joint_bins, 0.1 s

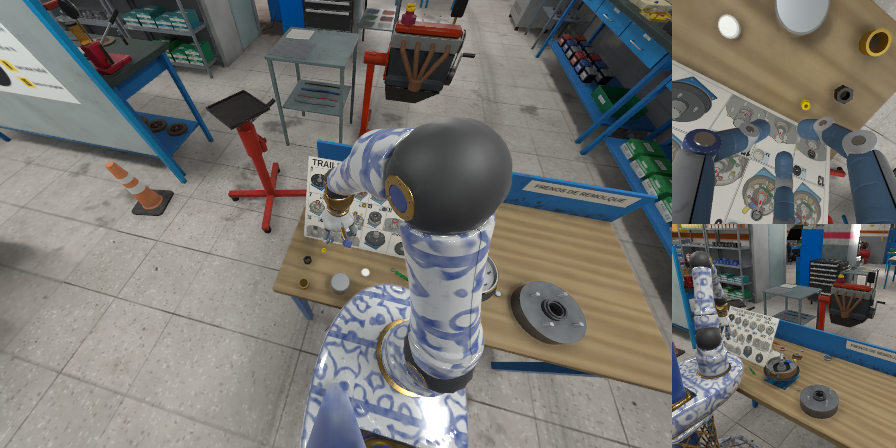R joints -51 20 -11 124 8 35 -57, 342 252 964, 1 3 -100, -1 100 3, 30, tips 0 -23 146, 20 11 147, -20 11 146. Torso joints 589. Base. Head 14 59. Camera 6 169 1597, 50 13 -85, 25 -97 0

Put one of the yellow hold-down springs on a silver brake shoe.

128 128 128 128 128 128 128 55 128 128 128 128 128 128 128 128 128 128 130 138 128 128 128
